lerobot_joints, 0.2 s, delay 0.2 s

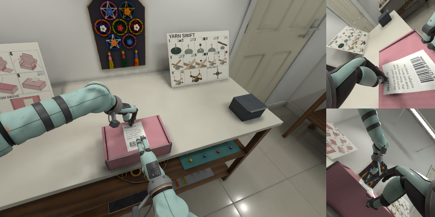R joints -1 14 -40 130 -54 -53 76, 427 -95 874, 83 0 -56, 56 1 83, 62, tips 13 2 104, 18 77 106, 3 76 105. L joints 89 24 -74 70 98 -57 14, 565 -89 861, -1 2 -100, -43 90 3, 0, tips 11 -42 102, 17 -37 104, 4 -41 104. Torso joints 196. Base. Head -22 34. Camera 166 -34 1321, 66 -31 -69, -37 -93 7
{"right_j1.pos": -1.0, "right_j2.pos": 14.4, "right_j3.pos": -40.3, "right_j4.pos": 130.2, "right_j5.pos": -53.9, "right_j6.pos": -53.4, "right_j7.pos": 75.6, "right_grip.pos": 77, "right_thumb_x.pos": 12.6, "right_thumb_y.pos": 2.0, "right_thumb_z.pos": 104.4, "right_index_x.pos": 17.7, "right_index_y.pos": 76.6, "right_index_z.pos": 105.6, "right_middle_x.pos": 3.3, "right_middle_y.pos": 76.4, "right_middle_z.pos": 105.4, "left_j1.pos": 89.1, "left_j2.pos": 24.0, "left_j3.pos": -74.4, "left_j4.pos": 69.7, "left_j5.pos": 98.4, "left_j6.pos": -56.9, "left_j7.pos": 13.9, "left_grip.pos": 0, "left_thumb_x.pos": 11.2, "left_thumb_y.pos": -42.2, "left_thumb_z.pos": 102.2, "left_index_x.pos": 17.4, "left_index_y.pos": -37.3, "left_index_z.pos": 103.6, "left_middle_x.pos": 3.8, "left_middle_y.pos": -40.9, "left_middle_z.pos": 103.8, "t1.pos": 196.5, "forward.pos": 0.0, "left.pos": 0.0, "turn_left.pos": 0.0, "pan.pos": -22.0, "tilt.pos": 33.8}

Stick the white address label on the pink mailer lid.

{"right_j1.pos": 0.5, "right_j2.pos": 14.3, "right_j3.pos": -38.7, "right_j4.pos": 127.5, "right_j5.pos": -53.9, "right_j6.pos": -51.9, "right_j7.pos": 76.8, "right_grip.pos": 77, "right_thumb_x.pos": 12.7, "right_thumb_y.pos": 1.9, "right_thumb_z.pos": 104.3, "right_index_x.pos": 18.1, "right_index_y.pos": 76.2, "right_index_z.pos": 105.4, "right_middle_x.pos": 3.8, "right_middle_y.pos": 77.1, "right_middle_z.pos": 105.4, "left_j1.pos": 90.2, "left_j2.pos": 25.7, "left_j3.pos": -73.4, "left_j4.pos": 70.8, "left_j5.pos": 100.4, "left_j6.pos": -59.2, "left_j7.pos": 13.4, "left_grip.pos": 0, "left_thumb_x.pos": 16.0, "left_thumb_y.pos": -64.0, "left_thumb_z.pos": 88.8, "left_index_x.pos": 16.2, "left_index_y.pos": -23.4, "left_index_z.pos": 95.3, "left_middle_x.pos": 4.2, "left_middle_y.pos": -32.6, "left_middle_z.pos": 99.8, "t1.pos": 196.0, "forward.pos": 0.0, "left.pos": 0.0, "turn_left.pos": 0.0, "pan.pos": -22.0, "tilt.pos": 33.8}
